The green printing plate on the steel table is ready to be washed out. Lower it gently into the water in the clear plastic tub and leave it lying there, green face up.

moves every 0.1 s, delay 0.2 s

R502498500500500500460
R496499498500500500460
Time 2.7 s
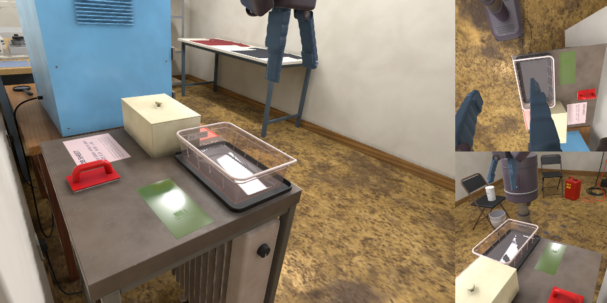C527 R528533411500600501422500438116e570420386

R489500495500500500460
R480502491501500501460
R472504487502500502460
R465507483503500503460
R458509481503500504460
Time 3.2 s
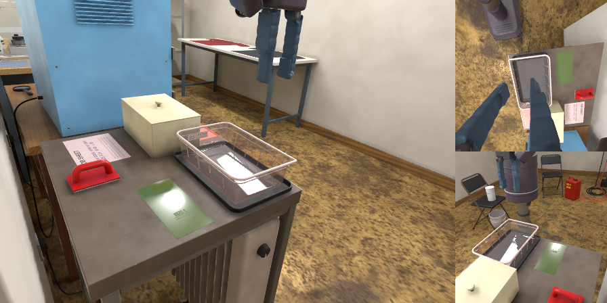C527 R519534407499600502422501438043e565425384

R456511481503500504476
R456515481504500505500
R458521482504500506500
R462527483503500506500
R467533486503499505500
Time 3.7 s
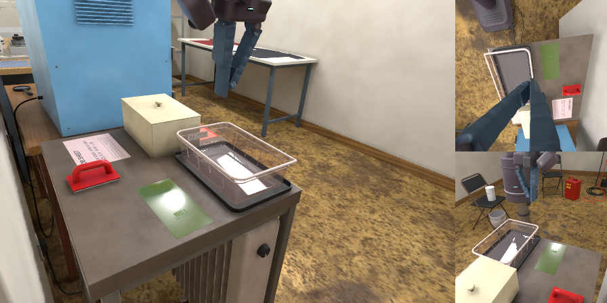C527 R495542398494599510422502438000e553441380

R472539487504499505500
R477543490504500506500
R484547492504500506500
R488548495504499505500
R491550496504499504500
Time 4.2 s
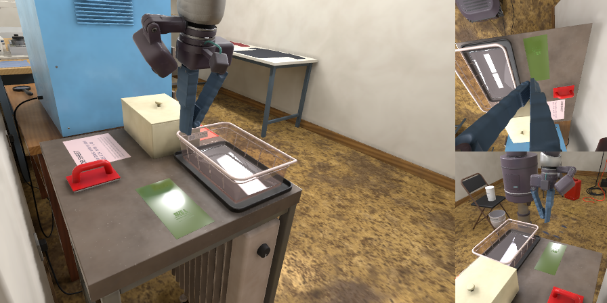C527 R480564392488598516422501438000e544464376

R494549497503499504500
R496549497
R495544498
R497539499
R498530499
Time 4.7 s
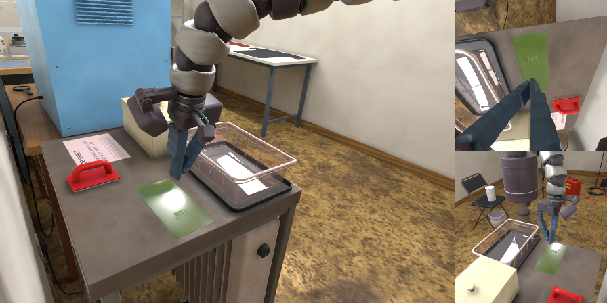C527 R475591390485597520422501437000e540488374

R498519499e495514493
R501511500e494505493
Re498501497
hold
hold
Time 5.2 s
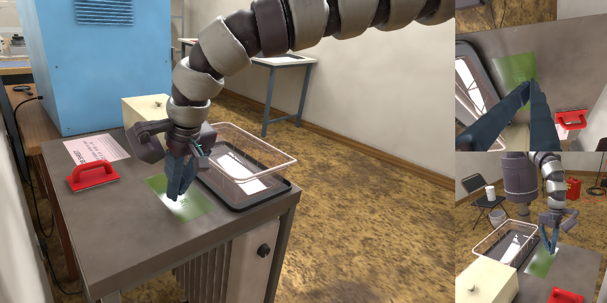C527 R474602390484597520422500437000e538496372

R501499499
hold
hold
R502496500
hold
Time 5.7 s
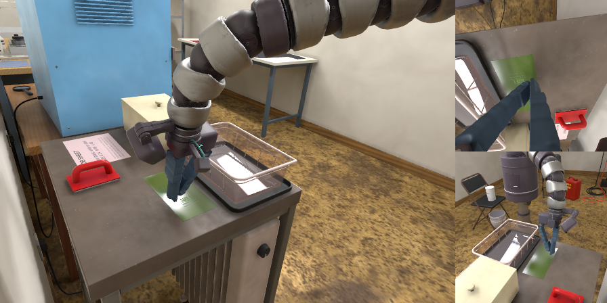C527 R474601390484597520422500437000e538495372

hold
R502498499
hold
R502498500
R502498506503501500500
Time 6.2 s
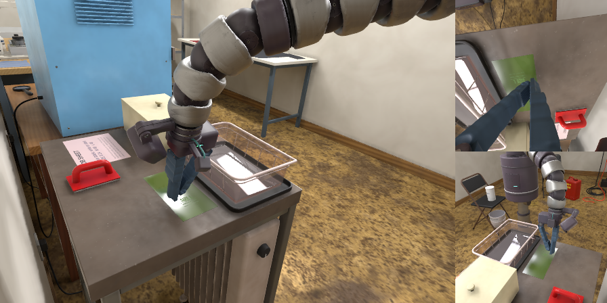C527 R474601390483597520422500437000e538494372

R502498513507502500500
R503500520510502499500
R504500525513503499500
R503499523511502500500e496509487
R502498516506501500500e496503491
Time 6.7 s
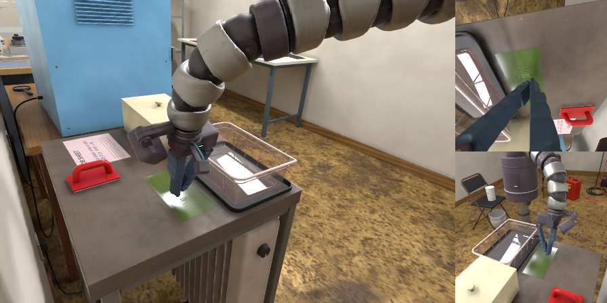C527 R475602399486593535420511441000e537498369

R502497510e498502498
R502499504
R502498502
R501498500501500501500
hold
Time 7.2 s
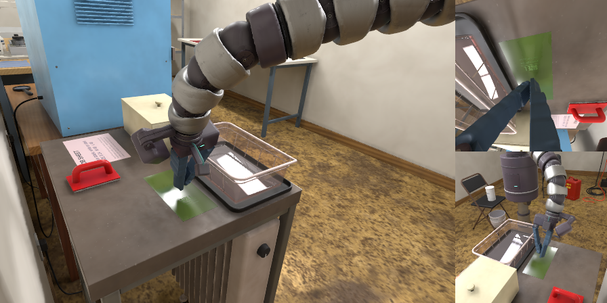C527 R476602403486591538420512442000e536498367

hold
hold
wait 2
R503499501
hold
R502498501
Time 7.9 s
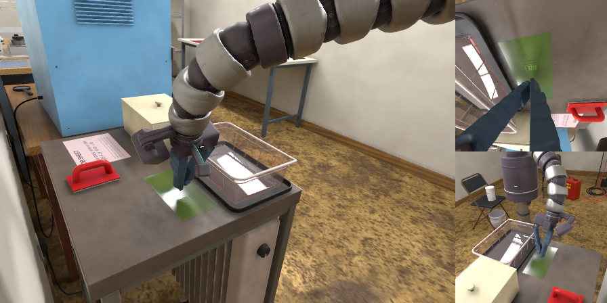C527 R476602403486591539420512442000e536498367

hold
hold
R502499500
R502501500
R502503500
R501504500
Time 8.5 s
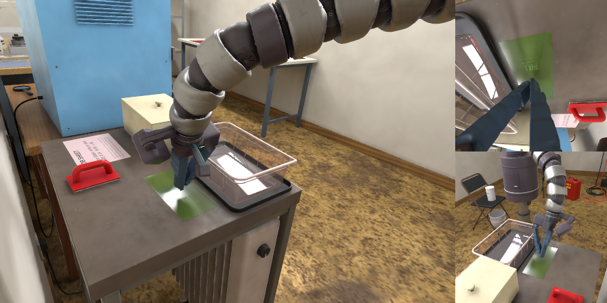C527 R476602403486591539420512442000e536498367

R501504500
R501503500500500500500
R500502500
R501498500
hold
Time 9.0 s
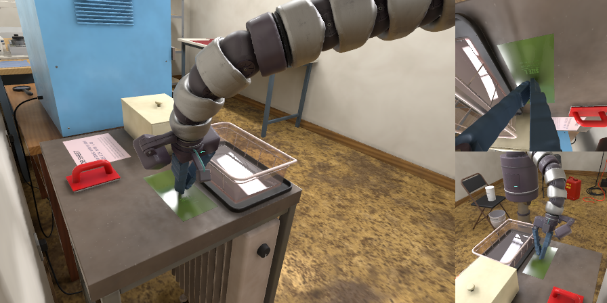C527 R476605403487591539419513442000e536502367

hold
hold
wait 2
R506499488499500500500
R512499475498500500500
R518500464498499500500
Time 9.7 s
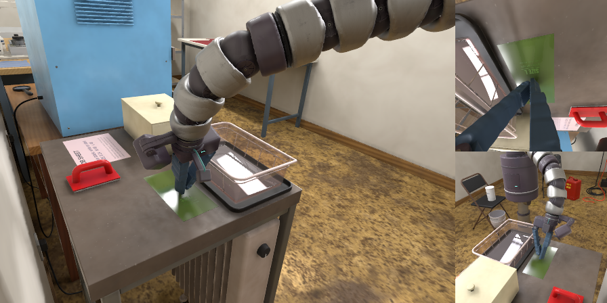C527 R477605403487591539419513442000e537500366

R520500459497499500500
R522500457496500499500
R523500458496500499500
R520500462497500499500
R516499469497500499534
